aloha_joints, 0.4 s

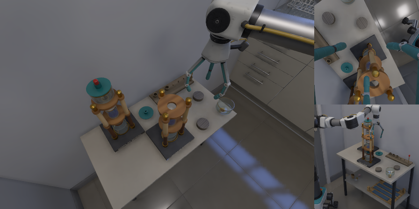R joints 71 129 -67 110 105 -93 -98, 138 -708 381, 0 3 -100, 13 99 3, 101, tips 0 -57 199, 49 28 200, -49 29 200. Torso joints 422. Base. Camera 188 -298 835, 19 -53 -83, -96 -28 -4
[1.239, 2.244, -1.173, 1.927, 1.838, -1.622, -1.713, 0.58, 0.000, -0.057, 0.199, 0.049, 0.028, 0.200, -0.049, 0.029, 0.200, 0.422, 0.000, 0.000, 0.000]

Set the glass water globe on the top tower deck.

[1.285, 2.267, -1.472, 1.786, 1.738, -1.408, -1.929, 0.62, 0.000, -0.061, 0.199, 0.052, 0.030, 0.199, -0.051, 0.029, 0.200, 0.422, 0.000, 0.000, 0.000]
